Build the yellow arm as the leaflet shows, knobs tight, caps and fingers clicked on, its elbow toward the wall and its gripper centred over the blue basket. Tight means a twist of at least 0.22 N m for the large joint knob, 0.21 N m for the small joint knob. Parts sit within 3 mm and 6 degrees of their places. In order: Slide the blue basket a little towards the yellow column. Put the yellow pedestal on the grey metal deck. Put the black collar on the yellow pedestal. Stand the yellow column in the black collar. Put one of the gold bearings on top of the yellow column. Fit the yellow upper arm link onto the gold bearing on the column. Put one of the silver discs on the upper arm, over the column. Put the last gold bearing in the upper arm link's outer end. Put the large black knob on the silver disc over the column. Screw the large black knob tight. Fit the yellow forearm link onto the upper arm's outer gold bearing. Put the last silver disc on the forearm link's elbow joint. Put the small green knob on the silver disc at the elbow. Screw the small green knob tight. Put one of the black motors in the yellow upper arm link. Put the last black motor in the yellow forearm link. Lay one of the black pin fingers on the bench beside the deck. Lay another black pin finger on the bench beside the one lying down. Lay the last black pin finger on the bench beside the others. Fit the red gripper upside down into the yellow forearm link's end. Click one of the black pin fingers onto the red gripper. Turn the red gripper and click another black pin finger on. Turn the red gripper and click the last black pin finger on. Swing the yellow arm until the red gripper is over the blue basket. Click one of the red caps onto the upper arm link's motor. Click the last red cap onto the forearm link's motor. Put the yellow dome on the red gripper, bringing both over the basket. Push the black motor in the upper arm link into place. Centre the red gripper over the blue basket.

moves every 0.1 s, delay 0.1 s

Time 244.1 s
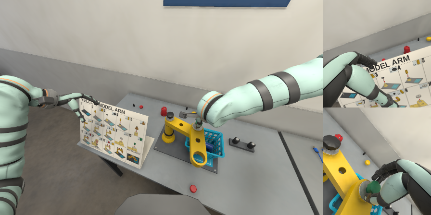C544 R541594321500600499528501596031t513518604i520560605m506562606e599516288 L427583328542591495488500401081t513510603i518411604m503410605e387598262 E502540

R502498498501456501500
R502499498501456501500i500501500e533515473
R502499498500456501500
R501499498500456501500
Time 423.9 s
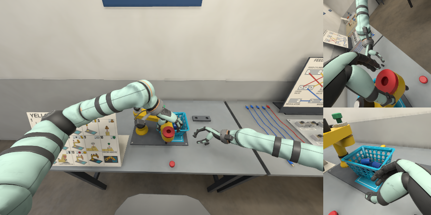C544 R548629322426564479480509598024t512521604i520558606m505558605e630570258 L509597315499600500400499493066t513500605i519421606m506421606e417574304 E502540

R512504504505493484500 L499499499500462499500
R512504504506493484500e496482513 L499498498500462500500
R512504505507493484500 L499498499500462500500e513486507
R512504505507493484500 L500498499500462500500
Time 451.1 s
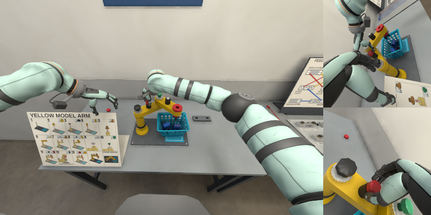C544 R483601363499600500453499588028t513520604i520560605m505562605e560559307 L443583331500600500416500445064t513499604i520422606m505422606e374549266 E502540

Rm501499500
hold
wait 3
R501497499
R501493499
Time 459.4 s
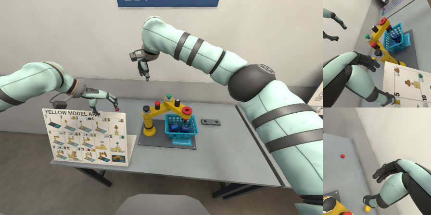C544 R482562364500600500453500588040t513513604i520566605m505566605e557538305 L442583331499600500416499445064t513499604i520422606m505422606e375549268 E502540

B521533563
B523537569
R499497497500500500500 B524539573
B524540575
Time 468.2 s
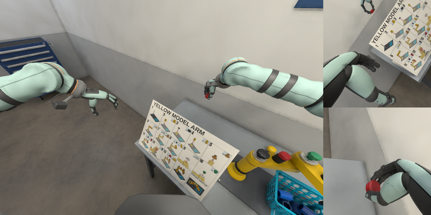C544 R561585359500600500502500600021t513523604i521556605m505558605e615546284 L443584331500600500416500445064t513499604i520422606m505422606e374549266 E502540

R497483494499499500500
R499493497t501523492i498489497m500487495
R500498499t501520493i498491497m500488495
hold
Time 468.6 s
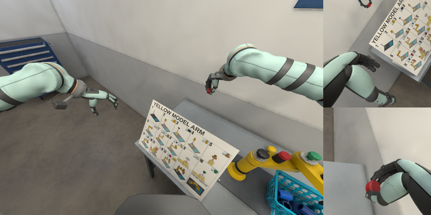C544 R560577357500600500499500600021t513523604i521556605m505558605e616542283 L443584331500600500416500445064t513499604i520422606m505422606e374549266 E502540

Rm500489496
B496495500
B489487500
B482479500
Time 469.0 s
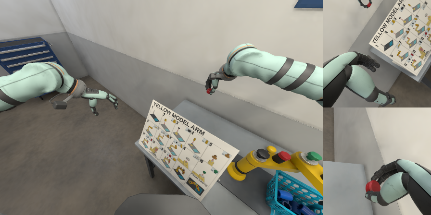C544 R560577356500600500499500600022t513522604i520556605m505558605e616542282 L443584330500600500416500445064t513499604i520422606m505422606e374549265 E502540

B475471500
B469463500
B464458499
B461454499
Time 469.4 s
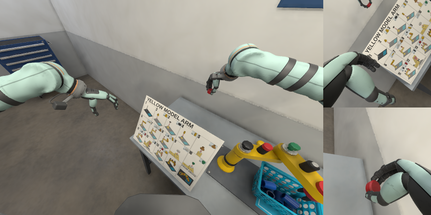C544 R561577356500600500499500600022t513522604i520556605m505558605e617542282 L443584330500600500416500445064t513499604i520422606m505422606e375548265 E502540

B460452500
B459452500
B460453499
B463456499
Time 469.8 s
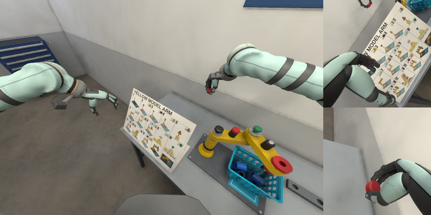C544 R560577356500600500499500600022t513522604i520556605m505558605e615542283 L442584331500600500416500445064t513499604i520422606m505422606e373549266 E502540

B467461500
B472467500
B478474500
B485482500
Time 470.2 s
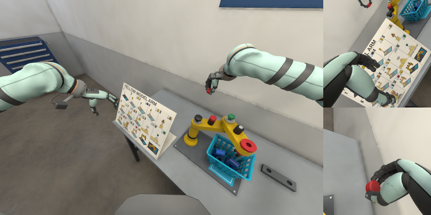C544 R559577357499600500499500600022t513522604i520556605m505558605e614542285 L442583331499600501416500445064t513499604i520422606m505422606e372549267 E502540

B493491500
hold
hold
hold
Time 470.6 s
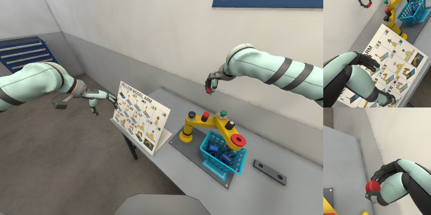C544 R559577357500600500499500600022t513522604i520556605m505558605e614542285 L442583331499600500416500445064t513499604i520422606m505422606e372549267 E502540

hold
hold
hold
hold
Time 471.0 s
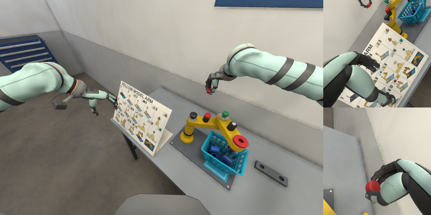C544 R560577356500600500499500600022t513522604i520556605m505558605e616542283 L443584331500600500416500445064t513499604i520422606m505422606e374549266 E502540

hold
hold
R506499488500497500500
R513499474501494500500
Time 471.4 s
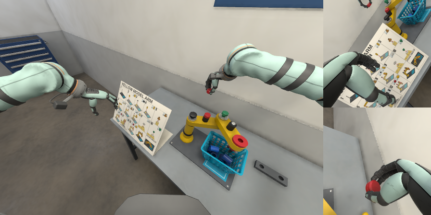C544 R560577357500600500499500600022t513522604i520556605m505558605e615542283 L443584331500600500416500445064t513499604i520422606m505422606e374549266 E502540

R518501466501490500500t501523492i498489497m500487495
R521502462500485501500t501526490i498487496m500486494
R520503462500483501500t502529488i497486495m500484493
R519504464500483500500t503530487i497485495m500483493
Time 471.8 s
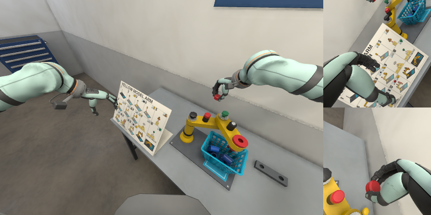C544 R566578344500600501484499599022t513523604i520556605m505558605e625541270 L443584331500600500416500445064t513499604i520422606m505422606e373549266 E502540

R519504464500483500500
R519504463500484501500
R517508466500487501500
R514513472499492501500
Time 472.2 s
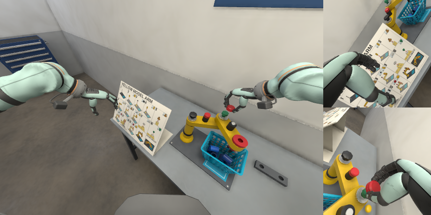C544 R574580330499600502462498593022t512522604i519556605m505558605e632536249 L443584331500600500416500445064t513499604i520422606m505422606e373549266 E502540

R508517483499496500500
R503518494t503528489i499487496m500485494
R501512500t502521492i499490497m500488495
hold
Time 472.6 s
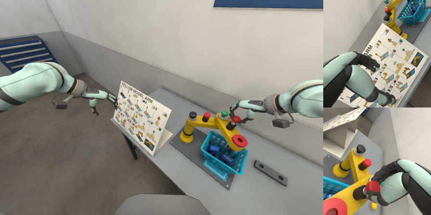C544 R578587321498600502452497588022t512522604i519556605m505558605e633533241 L443584331500600500416500445064t513499604i520422606m505422606e373549267 E502540

hold
hold
hold
hold
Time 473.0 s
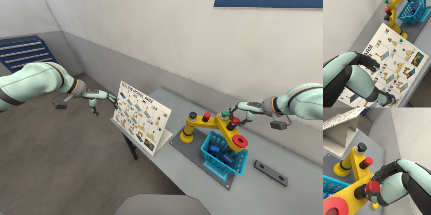C544 R579589320498600502452498588022t512522604i519556605m506558605e633534241 L443584331499600500416500445064t513499604i520422606m505422606e373549266 E502540

R499503499
R499508498501500499500
R499508498
R500506498
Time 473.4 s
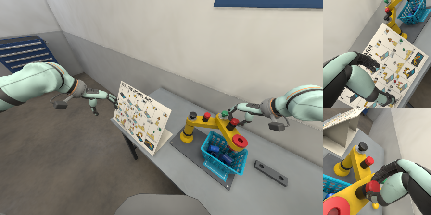C544 R578591320499600502453498588022t512522604i519556605m506558605e633534241 L443584331499600500416500445064t513499604i520422606m505422606e373549266 E502540

R500502499
hold
hold
Rt502517495i499493498m499491497
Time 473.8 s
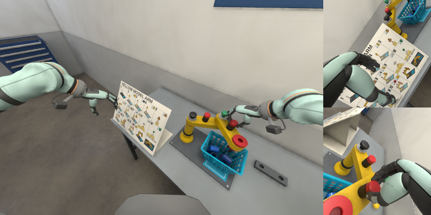C544 R578593320499600502452498588022t512522604i519556605m506558605e633535242 L443584331499600500416500445064t513499604i520422606m505422606e373549267 E502540

Rt501506499i500498499m500497499
Rt500499500i500501500m500501500
Rt500499500i500501500
Rt500499500i500502500m500502500
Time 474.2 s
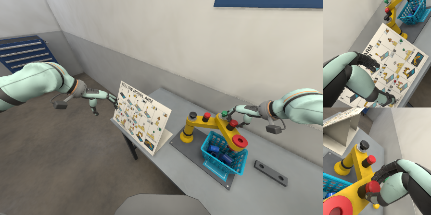C544 R578593320499600502452498588026t512520604i520557605m506559605e633535242 L443584331499600500416500445064t513499604i520422606m505422606e373549266 E502540

Rt500498500i500502500m500502500
Rt500495500i500505500m500505500
hold
Rt500497500m500501500
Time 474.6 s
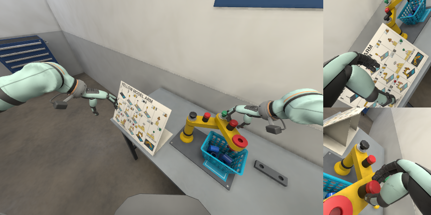C544 R578593320499600502452498588033t512517604i520561605m506563605e633535242 L443584331499600500416500445064t513499604i520422606m505422606e373549266 E502540

Rt500499500
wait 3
Rt501501500
R500497499
R500491499
R500486499
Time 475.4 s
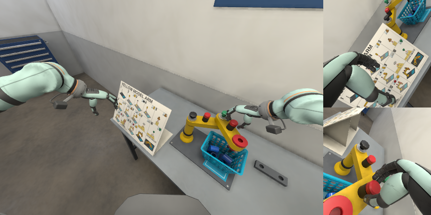C544 R578593320499600502452498588035t513515604i520563605m506563605e633535241 L443584331499600500416500445064t513499604i520422606m505422606e373549266 E502540

R500488499499500500500
R500493499497500500500
R500496500
hold
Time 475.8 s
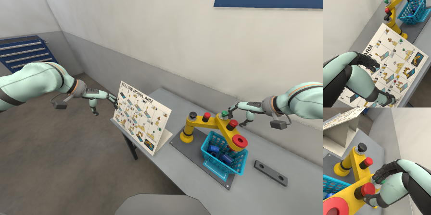C544 R578589320499600500453499588035t513516604i520563605m506563605e633534242 L443584331499600500416500445064t513499604i520422606m505422606e373549267 E502540

hold
Rt500502500i500499500m500498500
Rt500504500i500496500m500495500
hold
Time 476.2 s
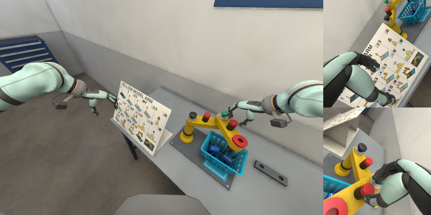C544 R578588321499600500452500588033t513516604i520562605m506562605e633534242 L443584331499600500416500445064t513499604i520422606m505422606e373549266 E502540

Rt500504500m500495500
Rt500503500i500497500m500495500
Rt500503500m500495500
Rt500503500i500497500m500495500
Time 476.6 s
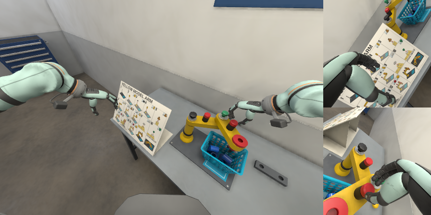C544 R578588321499600500453500588024t513520604i520558605m506556605e633534242 L443584331499600500416500445064t513499604i520422606m505422606e373549266 E502540

Rt500503500i500497500m500495500
Rt500504500m500495500
Ri500497500
Rt500504500i500497500
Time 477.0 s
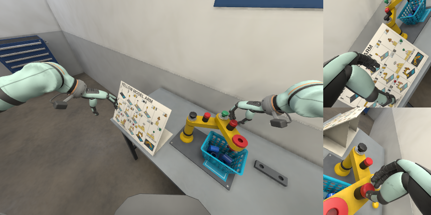C544 R578588321499600500453500588015t513524604i520555605m506549605e633534242 L443584331499600500416500445064t513499604i520422606m505422606e373549266 E502540

Rt499504500i500497500
Rt499504500i500497500
Rt500504500i500497500
Ri500497500
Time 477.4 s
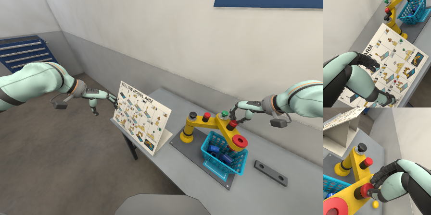C544 R578588321499600500453500588009t513528604i520551605m506548605e633534242 L443584331499600500416500445064t513499604i520422606m505422606e373549266 E502540

Ri500501500m500498499
Rt501509497i500497499m499495498
Rt500501500i500501500m499500500
Rt500506498i500497499m500498499
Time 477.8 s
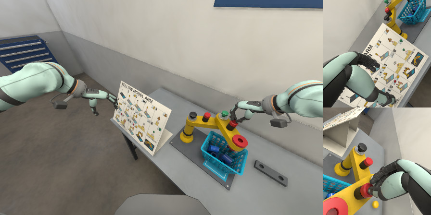C544 R578588321499600500453500588000t513535603i520549604m505545604e633534242 L443584331499600500416500445064t513499604i520422606m505422606e373549266 E502540

Rt501510496i499495498m500496498
Rt501513494i499493498m500494497
Rt501509496i499496499m500496498
Rt499492503i501503502m500504502
Rt499495502i500503501m500502501
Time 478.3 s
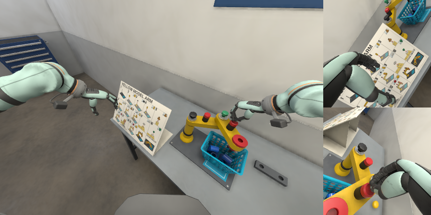C544 R578588321499600500453500588000t514540601i519546604m505543603e633534242 L443584331499600500416500445064t513499604i520422606m505422606e373549266 E502540

Rt499493503i501501501m500503502
R500498499i500499500m500502501
Rt500497501
hold
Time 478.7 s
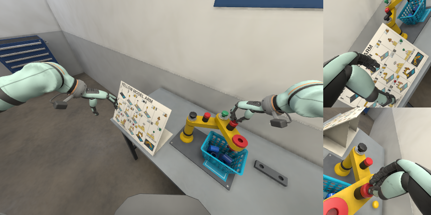C544 R578588321499600500453500588003t512532605i520548605m505547605e633534242 L443584331499600500416500445064t513499604i520422606m505422606e373549266 E502540

hold
R500501498
R500504498
R500506499
R500506499
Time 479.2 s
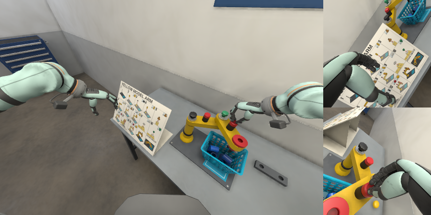C544 R578589321499600500453500588004t513531605i520547605m505547605e633534242 L443584331499600500416500445064t513499604i520422606m505422606e373549266 E502540

R500508499
R500510500
R501507500i501502501
R501505500m500502501
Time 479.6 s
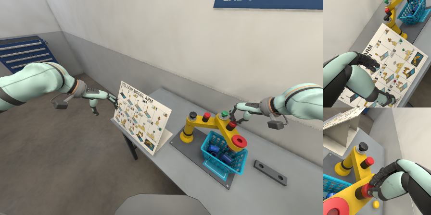C544 R578590321499600500453500588004t512530605i519546605m505547605e634535243 L443584331500600500416500445064t513499604i520422606m505422606e374549268 E502540

R501503500
R501501500t501502499
R501499499i501503501
R500497499
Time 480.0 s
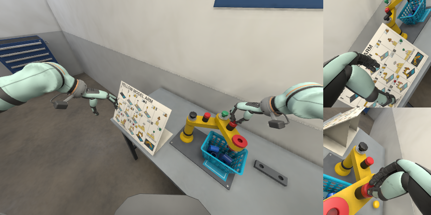C544 R578590321499600500453500588004t513531604i520546605m505547605e633535243 L443584331500600500416500445064t513499604i520422606m505422606e374549267 E502540

R500493499
R500490498t499499501i500502501
R500492498i499499500
Rm500499500
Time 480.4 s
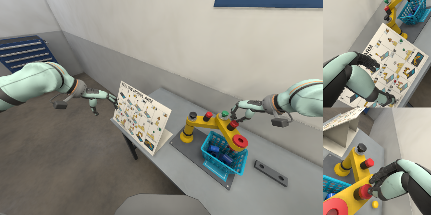C544 R578587320499600500453500588005t513531604i521549606m505548605e633534241 L443584331499600500416500445064t513499604i520422606m505422606e373549266 E502540

hold
hold
hold
hold
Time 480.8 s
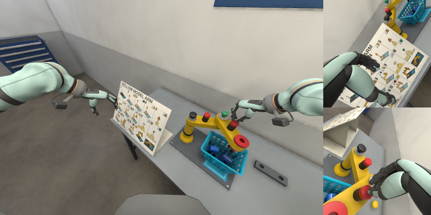C544 R578587321499600500453500588004t512531605i520548606m505547605e633534241 L443584331499600500416500445064t513499604i520422606m505422606e373549266 E502540

hold
hold
hold
hold
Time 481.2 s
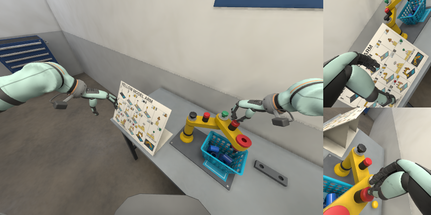C544 R578587320499600500453500588004t512531605i520548606m505547605e633534241 L443584331499600500416500445064t513499604i520422606m505422606e373549266 E502540

hold
hold
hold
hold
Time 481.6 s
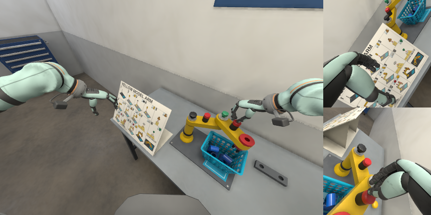C544 R578587320499600500453500588004t512531605i520548606m505547605e633534241 L443584331499600500416500445064t513499604i520422606m505422606e373549266 E502540

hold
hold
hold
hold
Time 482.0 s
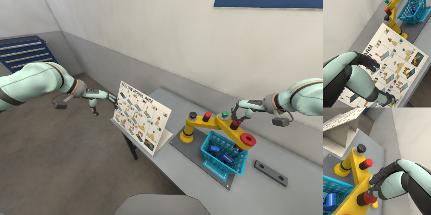C544 R578587320499600500453500588004t512531605i520548606m505547605e633534241 L443584331499600500416500445064t513499604i520422606m505422606e373549266 E502540

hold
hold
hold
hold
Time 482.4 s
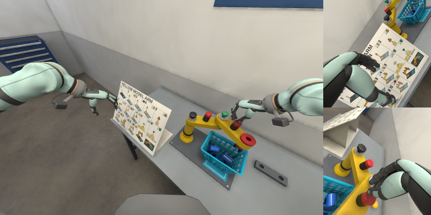C544 R578587320499600500453500588004t512531605i520548606m505547605e633534241 L443584331499600500416500445064t513499604i520422606m505422606e373549266 E502540

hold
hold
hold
R504492506t500498500i500501500m500502500
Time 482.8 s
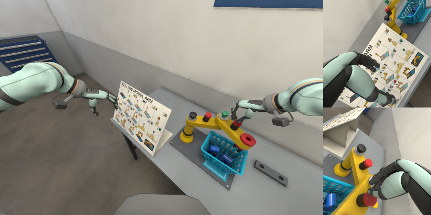C544 R578587320499600500453500588004t512531605i520548606m505547605e633534241 L443584331499600500416500445064t513499604i520422606m505422606e373549266 E502540

R510487515
R517494527500503500500t500493500i500507500m500508500
R523505536500505499500t500488500i500512500m500512500
R525511540501507499500t500484500i500516500m500516500
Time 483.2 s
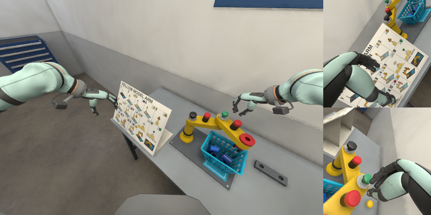C544 R583584328499600499454500589010t512528605i520550606m505551605e633536246 L443584331500600500416500445064t513499604i520422606m505422606e374549267 E502540

R525512541501508500500t500482500i500518500m500517500
R525512540501509500500m500513500e494517527
R524513540501510499500e492514527
R522515539501510499500
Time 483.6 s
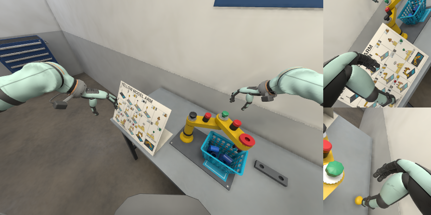C544 R595591348498600499466500594050t512508605i520571606m505571605e631544257 L443584331499600500416500445064t513499604i520422606m505422606e373549266 E502540

R520520538501510499500
R518529533501511499500
R515536527501511499500
R511542519502510499500
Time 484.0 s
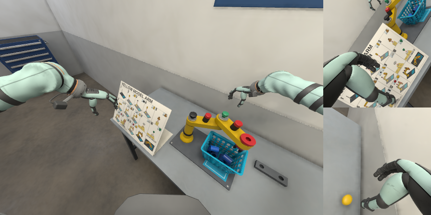C544 R604602364498600499481501598054t512506605i520572606m505573605e627552269 L443584331499600500416500445064t513499604i520422606m505422606e373549266 E502540

R507546512502510499500
R504547507501509499500
R502548503501508499500
R501549500501508499500
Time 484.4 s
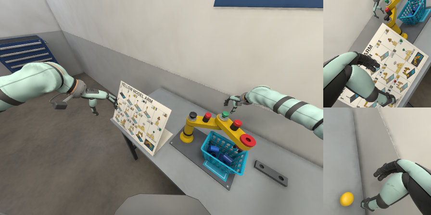C544 R606623369499600499495501600054t512506605i520572606m505573605e622562275 L443584331499600500416500445064t513499604i520422606m505422606e373549266 E502540

R500547499501507499500
R499538499
R499527498
R500513498
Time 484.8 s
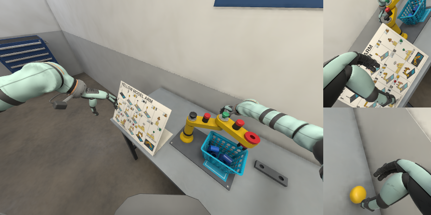C544 R607640370499600500502500600054t512506605i520572606m505573605e618573277 L443584331499600500416500445064t513499604i520422606m505422606e373549266 E502540

R500503499
R500499499500501500500
hold
R499498499
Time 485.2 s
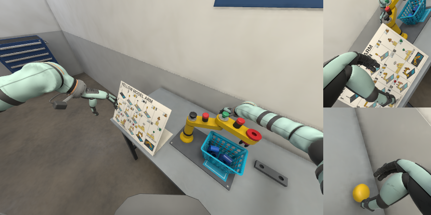C544 R607644370499600500503500600054t512506605i520572606m505573605e617575277 L443584331499600500416500445064t513499604i520422606m505422606e373549266 E502540

hold
hold
R500504499
R500512499t500499500m500499500
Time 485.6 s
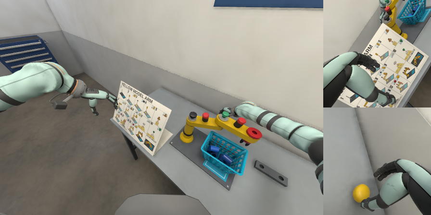C544 R607644370499600500503500600054t512506605i520572606m505573605e617575277 L443584331499600500416500445064t513499604i520422606m505422606e373549266 E502540

R500516499500500499500i500501500
R500517499t501510499i500496499m500494499
R500515498t500501500i500498500m500498500
R499513498t500506500i500497500m500495500
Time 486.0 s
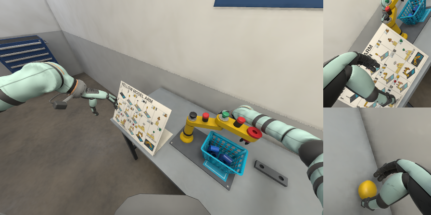C544 R607652370500600500503500600047t513510605i520570605m505569605e615579279 L443584331499600500416500445064t513499604i520422606m505422606e373549266 E502540

R500508499t500498500i501500500m500501500
hold
Ri500501500
Rt500501500i500499500m500499500
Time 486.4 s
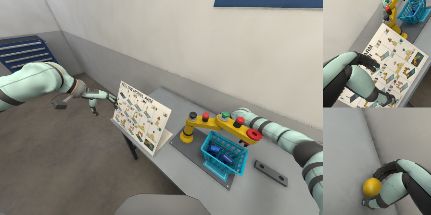C544 R607655370500600500503500600048t513510605i521570605m505570605e613581279 L443584331499600500416500445064t513499604i520422606m505422606e373549266 E502540

Rt500507500i500493500m500493500
Rt500508500i500491500m500491500
Rt501510498i499495499m500495499
Rt500499500i500498500m500501500
